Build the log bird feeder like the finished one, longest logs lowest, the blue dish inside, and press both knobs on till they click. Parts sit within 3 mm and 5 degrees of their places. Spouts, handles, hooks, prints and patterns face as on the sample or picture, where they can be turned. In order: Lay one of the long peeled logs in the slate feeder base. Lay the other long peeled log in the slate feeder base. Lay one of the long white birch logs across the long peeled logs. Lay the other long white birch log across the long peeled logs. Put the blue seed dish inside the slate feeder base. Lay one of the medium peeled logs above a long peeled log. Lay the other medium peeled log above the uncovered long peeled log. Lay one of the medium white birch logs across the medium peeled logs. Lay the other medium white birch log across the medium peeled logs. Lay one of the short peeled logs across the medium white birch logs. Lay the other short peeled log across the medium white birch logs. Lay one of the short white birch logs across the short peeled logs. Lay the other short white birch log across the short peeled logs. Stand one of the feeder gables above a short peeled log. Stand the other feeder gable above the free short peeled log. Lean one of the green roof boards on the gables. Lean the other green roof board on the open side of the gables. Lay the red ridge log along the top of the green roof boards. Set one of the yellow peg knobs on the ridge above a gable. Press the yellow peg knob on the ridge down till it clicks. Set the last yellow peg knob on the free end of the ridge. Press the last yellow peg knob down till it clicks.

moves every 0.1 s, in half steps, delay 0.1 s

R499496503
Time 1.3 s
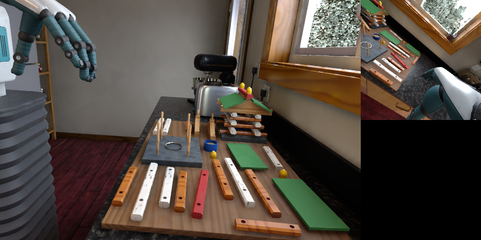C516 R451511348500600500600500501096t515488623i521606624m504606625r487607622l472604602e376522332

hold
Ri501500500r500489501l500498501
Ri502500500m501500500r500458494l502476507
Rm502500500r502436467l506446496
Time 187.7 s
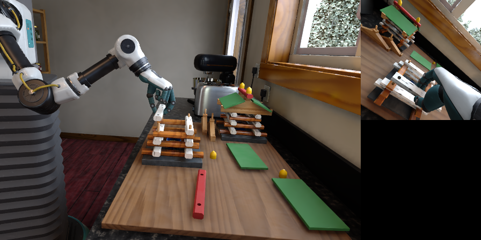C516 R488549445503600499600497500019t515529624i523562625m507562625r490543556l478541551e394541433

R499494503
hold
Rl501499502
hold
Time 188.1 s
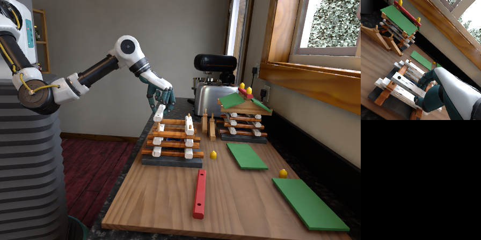C516 R488549445503600499600497500019t515529624i523562625m507562625r490543556l478541551e394542433

Rl501499502
Rl501499502
hold
Rl501498502
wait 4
R499500503500498500500
R501504502501498502500
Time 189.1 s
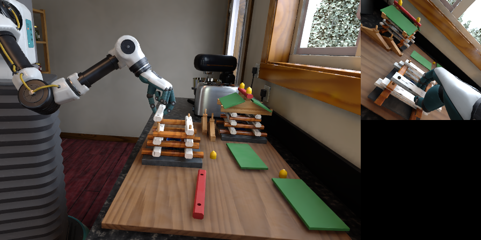C516 R488549445503600499600497500019t515529624i523562625m507562625r490543556l479538554e394542433

R501508502501498502500
R499508503
R497510504
R496508502
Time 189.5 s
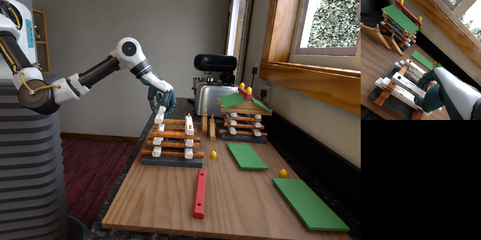C516 R488551445502600500600498501019t515529624i523562625m507562625r490543556l479538554e394542434

R496504502
hold
hold
hold
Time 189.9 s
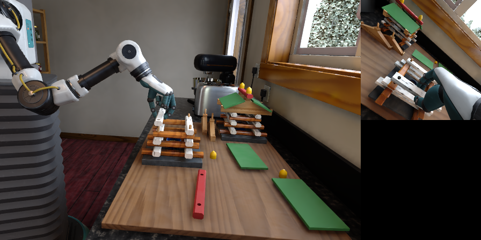C516 R488553445502600499600498501019t515529624i523562625m507562625r490543556l479538554e393542434

R498510501
R498522501
R496530502
R496522502
R496512502
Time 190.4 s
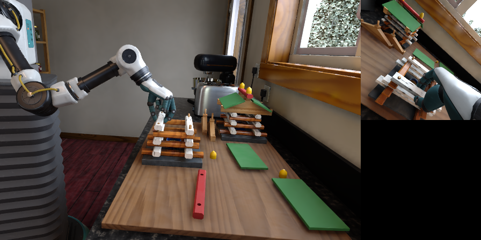C516 R488557445502600499600498501019t515529624i523562625m507562625r490543556l479538554e392543434

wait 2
Rt501518494i499491497m499491496
Rt500506499i500497499m500497499
Rt500499500i500501500m500501500
R498498501t500497500i500503500m500503500
Rt500495500i500505500m500505500
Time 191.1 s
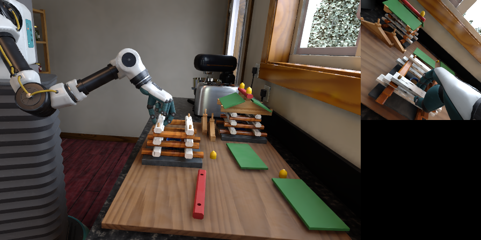C516 R488559445502600499600498501021t515528624i524563625m507563625r490543556l479538554e391544434

Rt500494500i500507500m500508500r500499502l500500501
Rt500497500i500505500m500505500r500498506l500500502
Rr500498506l500501504
R497492504r500499503
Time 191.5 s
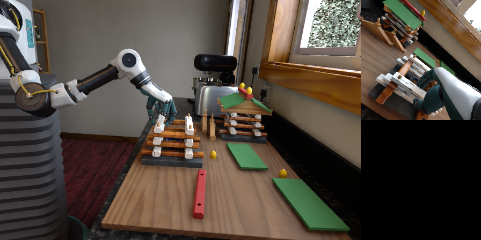C516 R488559445502600499600498501033t515522624i524570625m507571625r490541559l479538555e391544434

R497480504r500500502
R502464504r500500502
R519446515500504500500t500501500l500500501
R536436531500510500500r500500502
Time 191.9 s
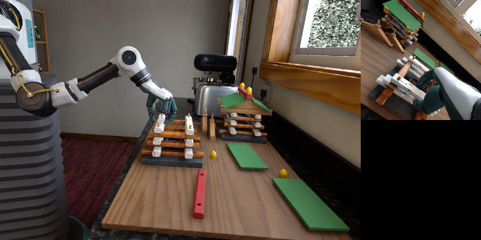C516 R488556445502600499600498501033t515523624i524571625m507571625r490541563l479539558e392543434

R550438544500514500500r500500502
R554446544500514500500
R543460536498510501500
R529472526498508501500
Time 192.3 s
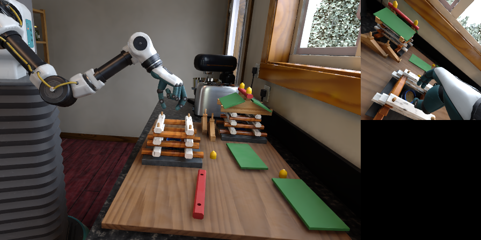C516 R497545452501600500600499493032t515523624i524571625m507571625r490540565l479538559e404538449

R511484512500504500500
hold
hold
hold
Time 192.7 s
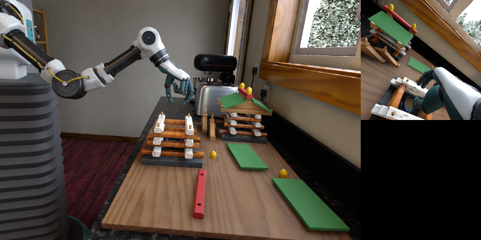C516 R502542455501600500599499490032t515523624i524571625m507571625r490540566l479539559e408534454

hold
B503502503
R499496503 B510507510
B521515521
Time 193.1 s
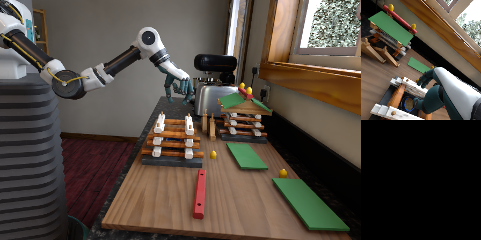C516 R502542455501600500600499490032t515523624i524571625m507571625r490540566l479539559e408534455

B531523530
B537528537
B539529538
B535526535
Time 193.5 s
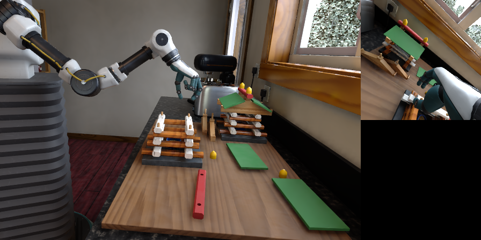C516 R513541480501600500600499498032t515523624i524571625m507571625r490540566l479539559e420534474

B529522529
B519514520
hold
hold
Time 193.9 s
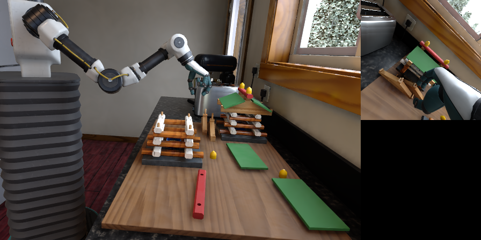C516 R523542510501600499600499506032t515523624i524571625m507571625r490540566l479539559e430534492

hold
hold
hold
hold
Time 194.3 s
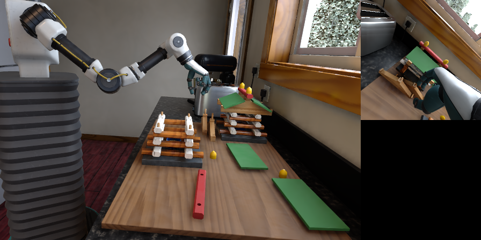C516 R522541508501600500600499507032t515523624i524571625m507571625r490540566l479539559e431534493

hold
hold
hold
hold
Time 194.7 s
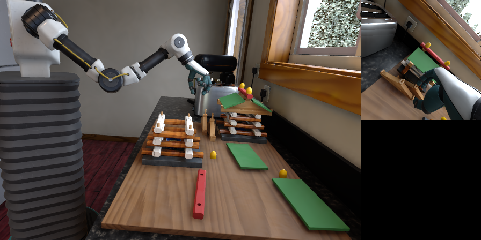C516 R523542510501600500600499507032t515523624i524571625m507571625r490540566l479539559e431534494

R496496500
R500498504
R505504511500502500500
R514510518500504500500
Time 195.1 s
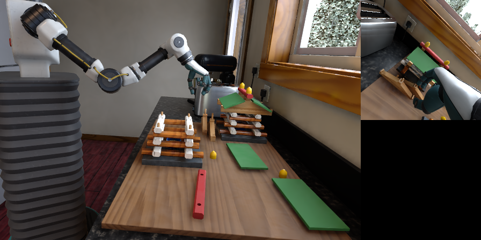C516 R523542509501600500600499507032t515523624i524571625m507571625r490540566l479539559e431534494

R521520528500508500500
R529528535500510500500
R534536541500512500500
R535540543500512500500
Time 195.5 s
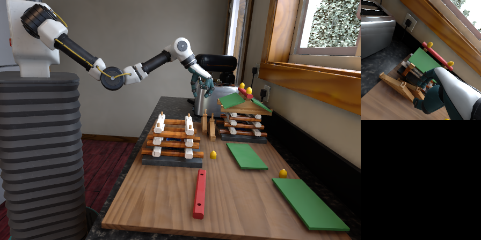C516 R528546514501600500600499502032t515523624i524571625m507571625r490540566l479539559e432532500

R530542536500510500500
R520538526500506500500
R509532513
R502524504
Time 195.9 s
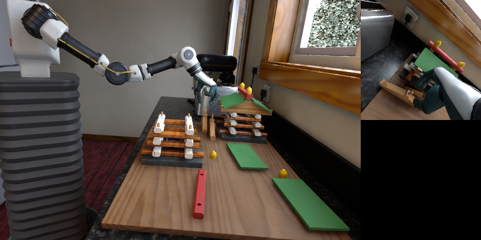C516 R534555521499600500600501495032t515523624i524571625m507571625r490540566l479539559e434527507

R497512499
hold
hold
R496498502
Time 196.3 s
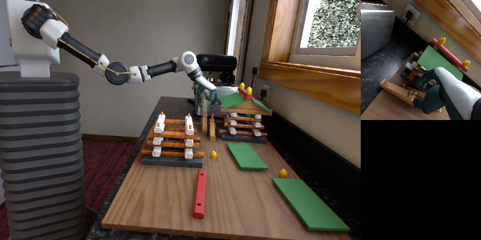C516 R535559522500600500600500495032t515523624i524571625m507571625r490540566l479539559e433527508

R498512501
R498528501
R498542501500502500500
R498546501
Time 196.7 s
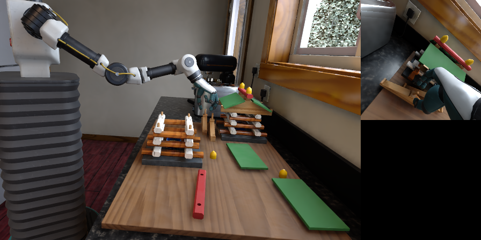C516 R535563522500600500600500495032t515523624i524571625m507571625r490540566l479539559e433528508

R496546500
R496538500
R496530502
R496524502
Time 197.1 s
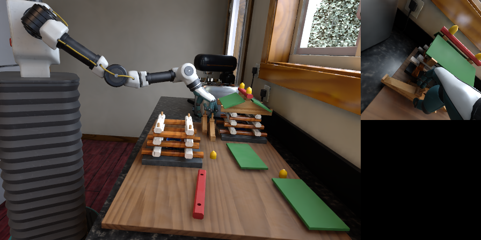C516 R535572521500600500600500494032t515523624i524571625m507571625r490540566l479539559e432529508

R496512502
hold
hold
Rt500505500i500495500m500495500
hold
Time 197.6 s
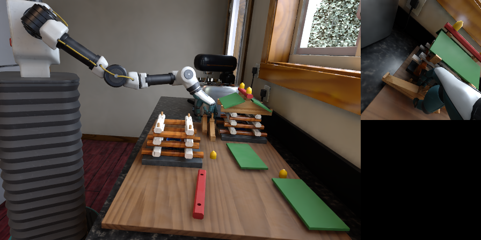C516 R535575522500600500600500494032t515523624i524571625m507571625r490540566l479539559e432530508

Ri500495500m500495500
Rt500504500i500495500m500494500
Rt500504500i500495500m500495500
Rt500504500i500495500m500494500
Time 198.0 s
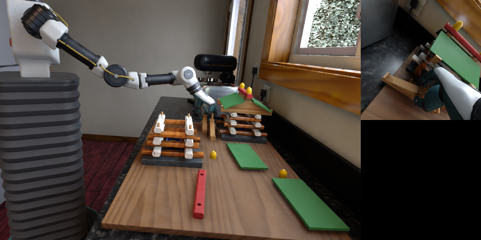C516 R535575522500600500600500494021t515528624i524565625m507565626r490540566l479539559e432530508

Rt500499500i500494500m500499500
Rt501505499i499498499m499497499
Rt501514496i499495498m499494497r500500498l500501498
Rt502523492i498492496m499490495r500500497l501500497
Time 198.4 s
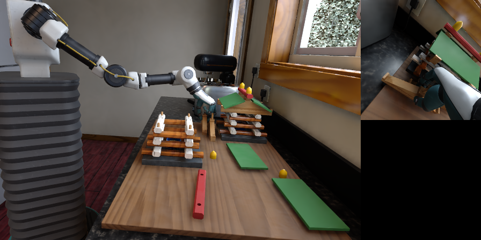C516 R535575522500600500600500494018t515528625i524560626m507561626r490540566l479539559e432530508

R497494499t503524491i498490496m500489495l501501497
R497480499i498489496r500500497l501501497
R497464499499498498500t502522492r500500497
R492452493499492498500l500500498
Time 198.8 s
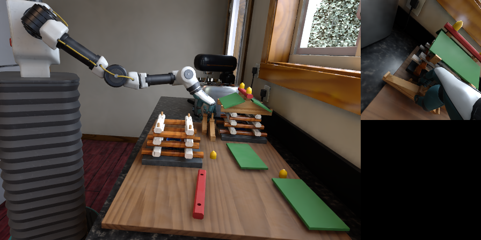C516 R535574521500600500600500494015t515532624i523561625m507561625r490540562l479540556e432530508

R484450481500484500500r500500497l500500498
R474446462500472500500
R466442441500458500500r500501497l500501498
R456444426500444500500
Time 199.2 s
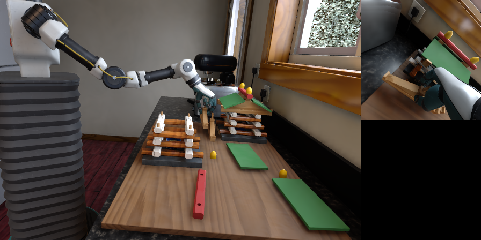C516 R533565518500600500600500505015t515531624i523561625m507561625r490540559l479540553e431532502

R449442418501436502500
R446444415501430502500r499501499l500501499
R445448414501430502500
R446452415500430500500
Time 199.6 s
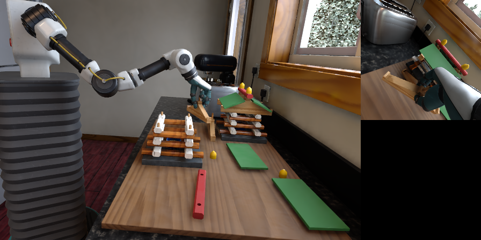C516 R524555502500600500590500544015t515531624i523561625m507561625r490541557l478541552e429535479

R445452414500430500500t501522492r500501499
R445452414501430502500
R445456414501432502500
R445460414501432502500
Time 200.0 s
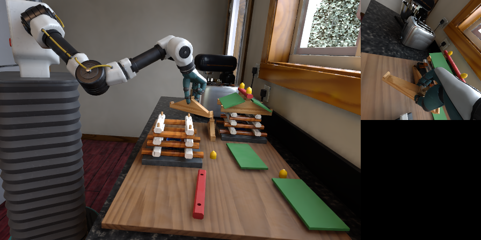C516 R514546486501600499559500581015t515532624i523561625m507561625r490543556l478542551e427525454

R447464415501434502500
R452468423501440502500
R460478435501448502500
R471494456501464502500
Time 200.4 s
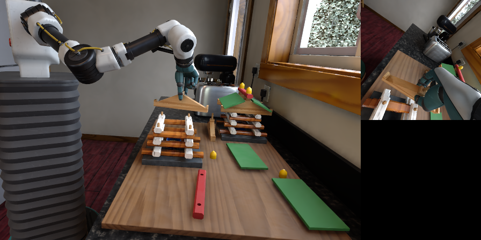C516 R504540469500600499518501598015t515532624i523561625m507561625r490543556l478542551e426513442

R480506474501480502500
R490506489500492500500
R494500496
hold
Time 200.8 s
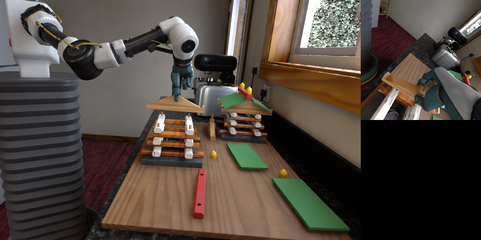C516 R500541463500600500501500600015t515532624i523561625m507561625r490543556l478542551e426511441

R496496502
hold
Rm499488495l501498502
hold
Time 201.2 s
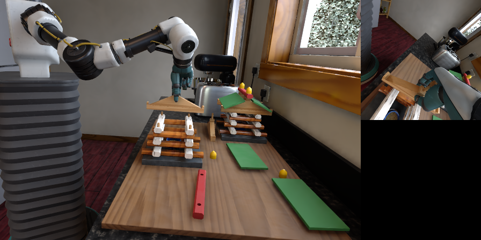C516 R500541463500600500501500600015t515532624i523561625m507561625r490543556l478541551e426511441

hold
Rl501499502
Rl501499501
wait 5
R496500502502498499500
R499502503504498498500
R499506503
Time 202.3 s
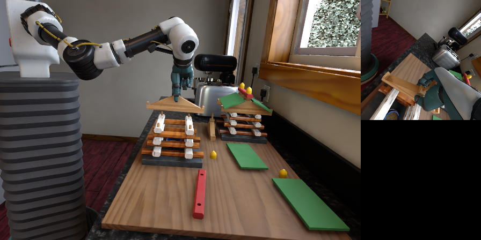C516 R500541463500600500500500600015t515532624i523561625m507561626r490543556l479539553e426511441

R498506501
R496510502
R496510502
hold
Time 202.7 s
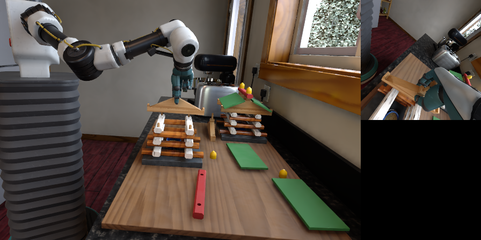C516 R501543463501600501500499600015t515532624i523561625m507561626r490543556l479539553e426511441

hold
hold
R496504502
R496510502
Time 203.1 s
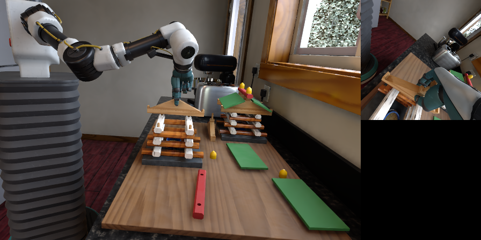C516 R501544463501600501500499600015t515532624i523561625m507561626r490543556l479539553e426512441

R496508502
R496500502
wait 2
R496498502t501511497i499494499m499494498
Rt501500500i500499500m500499500
Rt500498500i500502500m500502500
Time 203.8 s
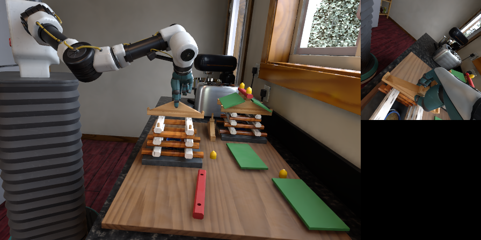C516 R501546463501600501500499600015t515531624i523561626m507561626r490543556l479539553e426513441

Rt500496500i500504500m500504500
Rt500493500i500509500m500510500r500499502l500500502
Rt500493500m500509500r500499504
Rt500496500i500505500m500505500r500499503l500500504
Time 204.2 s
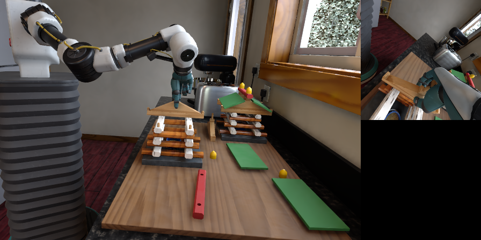C516 R501546463501600501500499600028t515525624i523567626m507568626r490542557l479539554e426513441

Rt500499500r500499506
R496486502t500501500r500499505l500501503
R496470502r500499505l500500502
R496448502r500500502
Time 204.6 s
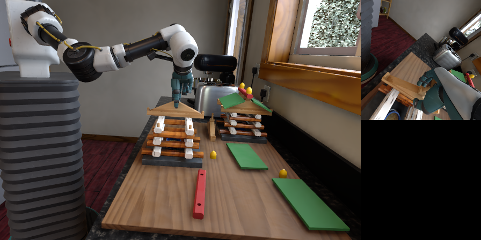C516 R501545463501600501500499600033t515523624i523570626m507571626r490541564l478539558e426513441

R496434500r500500502
R496422502r500500501
R496416502501500497500
R497422504
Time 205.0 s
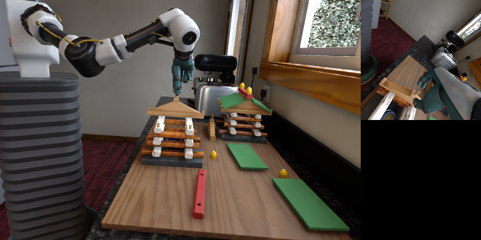C516 R501532463501600501500499600032t515523624i523570626m507571626r490540566l478539559e428509441

R499438503
R499462503
R497480504
R496492502
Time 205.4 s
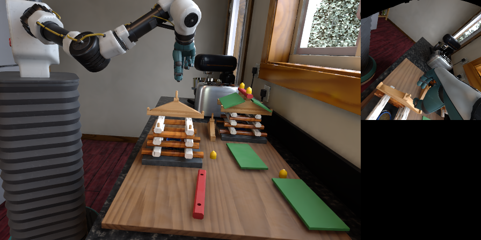C516 R501522463502600502500498600032t515523624i523570626m507571626r490540566l478539559e431505443

hold
hold
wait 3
R495498503
hold
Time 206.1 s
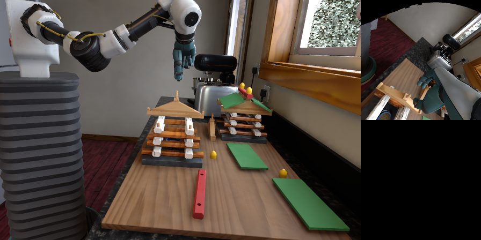C516 R501522463502600502500498600032t515523624i523570626m507571626r490540566l478539559e431504444

hold
hold
B501499503
B503497514
B507494529
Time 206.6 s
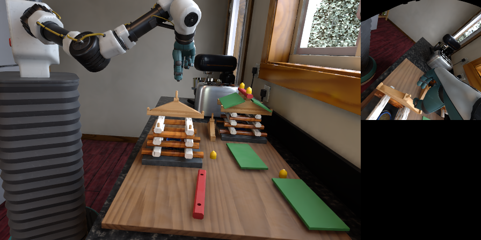C516 R501522463502600502500498600032t515523624i523570626m507571626r490540566l478539559e431505443

B511490544
B515487555
B518485566
B519484574
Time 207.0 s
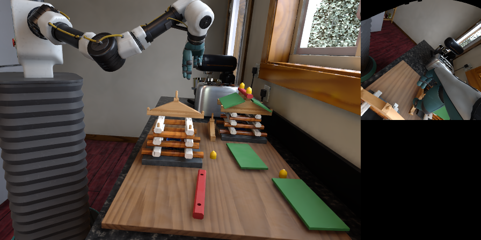C516 R512521480502600502488498599032t515523624i523570626m507571626r490540566l478539559e445505453

B520484577
B520484577
B519484572
B517486566
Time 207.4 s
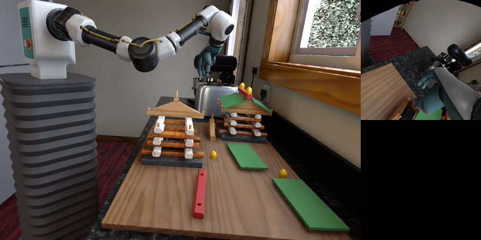C516 R530522516501600502467498595032t515523624i523570626m507571626r490540566l478539559e470505475

B514488557
B511490545
B507493530
B504497515
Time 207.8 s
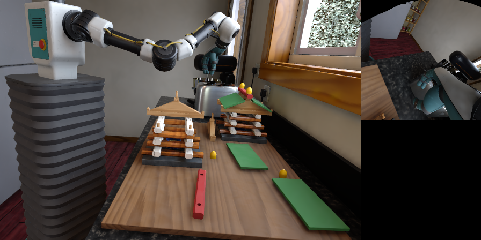C516 R537522547501600502452498588032t515523624i523570626m507571626r490540566l478539559e485505495

hold
hold
hold
hold
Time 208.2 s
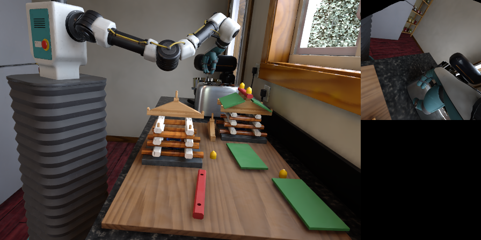C516 R538521551501600503450498586032t515523624i523570626m507571626r490540566l478539559e487504498

hold
hold
hold
hold
